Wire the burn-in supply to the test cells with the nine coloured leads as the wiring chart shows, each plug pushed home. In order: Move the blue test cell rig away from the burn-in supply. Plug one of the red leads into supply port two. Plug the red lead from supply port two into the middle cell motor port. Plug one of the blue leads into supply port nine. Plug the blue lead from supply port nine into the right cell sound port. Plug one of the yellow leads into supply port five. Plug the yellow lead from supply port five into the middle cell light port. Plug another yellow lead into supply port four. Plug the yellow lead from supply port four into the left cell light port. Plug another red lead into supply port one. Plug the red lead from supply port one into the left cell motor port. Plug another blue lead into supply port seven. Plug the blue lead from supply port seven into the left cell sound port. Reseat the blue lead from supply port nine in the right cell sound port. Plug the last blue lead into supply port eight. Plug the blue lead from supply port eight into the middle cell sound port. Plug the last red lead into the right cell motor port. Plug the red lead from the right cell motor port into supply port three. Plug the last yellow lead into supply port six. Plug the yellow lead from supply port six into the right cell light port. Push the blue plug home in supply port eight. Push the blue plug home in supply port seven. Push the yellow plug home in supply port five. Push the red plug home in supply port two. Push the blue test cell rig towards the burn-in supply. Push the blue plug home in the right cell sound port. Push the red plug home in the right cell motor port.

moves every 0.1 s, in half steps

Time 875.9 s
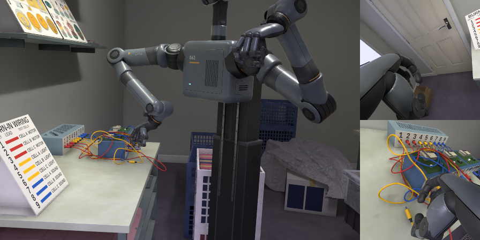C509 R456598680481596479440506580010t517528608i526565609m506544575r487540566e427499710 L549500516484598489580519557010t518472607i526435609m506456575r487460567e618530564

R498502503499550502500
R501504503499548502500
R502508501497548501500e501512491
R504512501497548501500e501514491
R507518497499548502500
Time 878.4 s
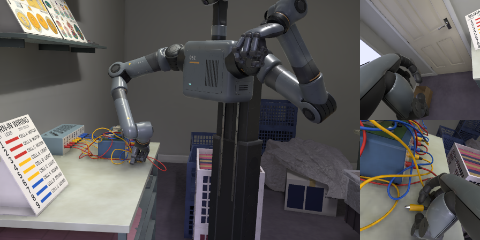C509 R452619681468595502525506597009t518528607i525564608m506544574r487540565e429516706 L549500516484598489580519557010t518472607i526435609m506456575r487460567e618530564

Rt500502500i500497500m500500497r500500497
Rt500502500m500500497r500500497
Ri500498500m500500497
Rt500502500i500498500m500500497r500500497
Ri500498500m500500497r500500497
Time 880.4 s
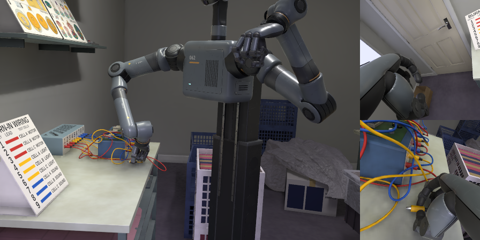C509 R452618681468595502525506597000t517535607i525556609m506544571r487540562e429515706 L549500516484598489580519557010t518472607i526435609m506456575r487460567e618530564

Rt501506498i499494497m500500497r500500497
Rt502510496i499490495m500500497r500501498 L500500500
Rt502513494i499488493m500500497r500501498
Rm500500497r500501498
R500496500t503513494i499488493r500501498
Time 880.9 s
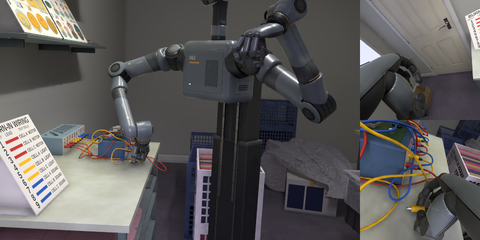C509 R452618681468595502525506597000t516535607i525556609m506544566r487541559e429515706 L549500516484598489580519557010t518472607i526435609m506456575r487460567e618530564

R500488500m500501498r500501498
R500474500
R498454503r500501499
R493432514
R484410535499500502500
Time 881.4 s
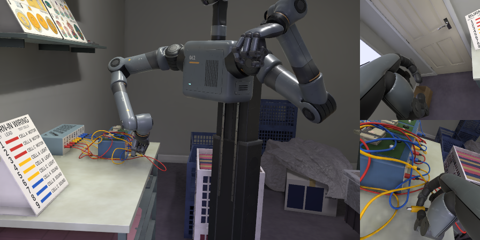C509 R451608682468595502524507597000t516536607i525555609m506545564r486543557e428508711 L549500516484598489580519557010t518472607i526435609m506456575r487460567e618530564

R478400557
R469406581499502502500
R466418600
R467434613500502500500
R471446621499504502500
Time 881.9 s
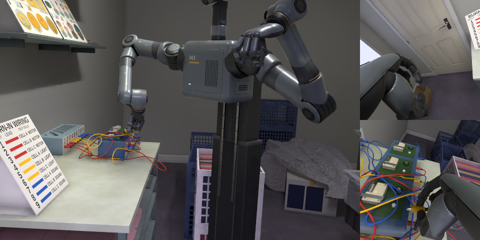C509 R443585704467594500525509596000t516536607i525555609m506545564r486543557e444479738 L549500516484598489580519557010t518472607i526435609m506456575r487460567e618530564

R479458626
R489470630501504503500e630420550
R502484632501504503500
R515496631499502504500
R528510628499502504500
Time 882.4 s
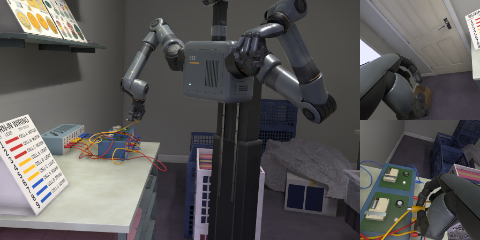C509 R441578739464593499528511595000t516536607i525555609m506545564r486543557e475457750 L549500516484598489580519557010t518472607i526435609m506456575r487460567e618530564

R541528620499504502500e513472487
R552548608499504502500e479500495
R555568593499502502500e455532506
R546588570499502502500e416568503
R535596548e387592491
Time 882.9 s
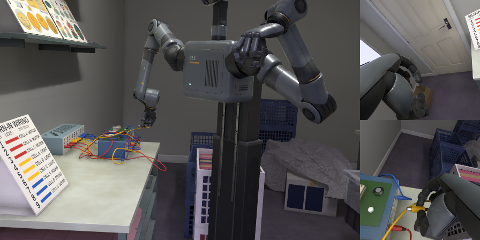C509 R454594766462592498530514594000t516536607i525555609m506545564r486543557e468461749 L549500516484598489580519557010t518472607i526435609m506456575r487460567e618530564

R519584522e400592483
R505562506500500500500
R501532498
R502508497502502501500
hold
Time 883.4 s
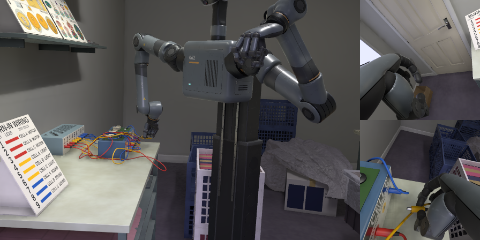C509 R457607770461592499531514594000t516536607i525555609m506545564r486543557e453476746 L549500516484598489580519557010t518472607i526435609m506456575r487460567e618530564

R501500498500500500500
hold
hold
hold
R492504502501506496500
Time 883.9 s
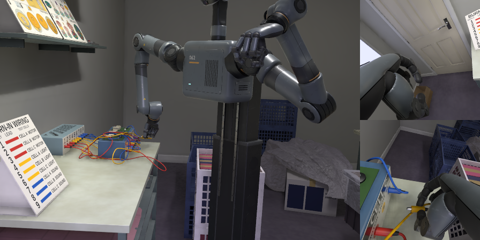C509 R457607770462593499532514594000t516536607i525555609m506545564r486543557e453476746 L549500516484598489580519557010t518472607i526435609m506456575r487460567e618530564

R482508502500514490500
R476514500497520486500
R470516501499522484500
R468512500498516489500
R471504500497508493500
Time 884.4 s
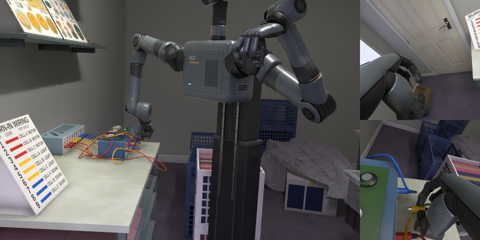C509 R450610770472596504547510588000t516536607i525555609m506545564r486543557e452477745 L549500516484598489580519557010t518472607i526435609m506456575r487460567e618530564

R484500499499504497500
hold
hold
hold
hold
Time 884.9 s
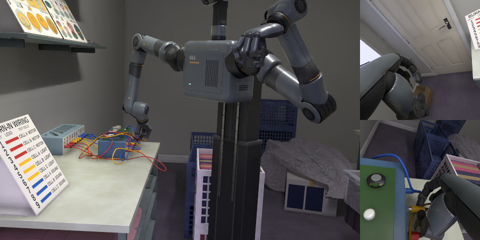C509 R448610770473596504548510587000t516536607i525555609m506545564r486543557e452477745 L549500516484598489580519557010t518472607i526435609m506456575r487460567e618530564

R499502502499498502500
R497502501501498506500
R496502499504498512500
R491504499505496518500
R488504499504494519500
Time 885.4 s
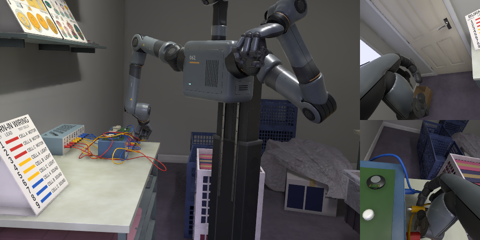C509 R448611770465594505545512588000t516536607i525555609m506545564r486543557e451478745 L549500516484598489580519557010t518472607i526435609m506456575r487460567e618530564

R485504497503494517500
R483504496500498510500
R479502495t504513494i499487492m500500499
R481502496
hold
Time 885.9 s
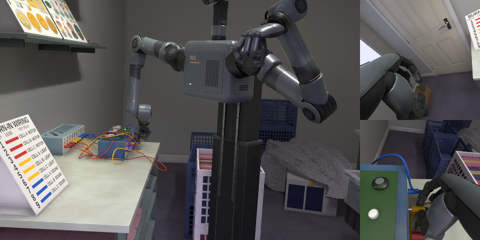C509 R445611770458590505543515589000t515536608i525556609m506545563r486543557e450479745 L549500516484598489580519557010t518472607i526435609m506456575r487460567e618530564

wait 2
L497500501
hold
R497504498 L496500499
R507502497500496500500
R518500498499494497500
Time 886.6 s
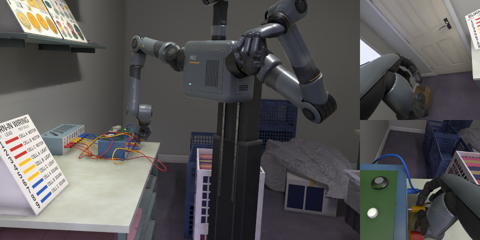C509 R446611770457590505543515589000t515536608i525556609m506545563r486543557e450480744 L549500516484598489580519557010t518472607i526435609m506456575r487460567e618530564

R527496499500492493500
R536492500501490491500
R543486505500488490500
R543486505500486490500 L499500502
R537488503498488492500
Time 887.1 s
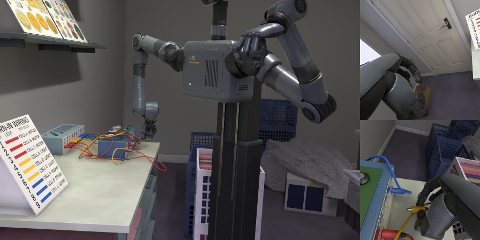C509 R456608770464593500534513593000t515536608i525555609m506545563r486543557e452477745 L549500516484598489580519557010t518472607i526435609m506456575r487460567e618530564

R523492501499492494500
hold
hold
R498500499 L503500499
hold
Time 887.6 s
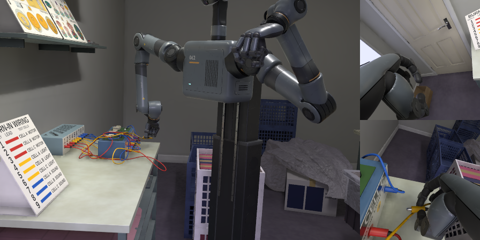C509 R459607770466594499531512594000t515536608i525555609m506545563r486543557e453476746 L549500516484598489580519557010t518472607i526435609m506456575r487460567e618530564

hold
R490502500501508498500
R478506500501516496500
R468508497499524494500
R462510496499526494500
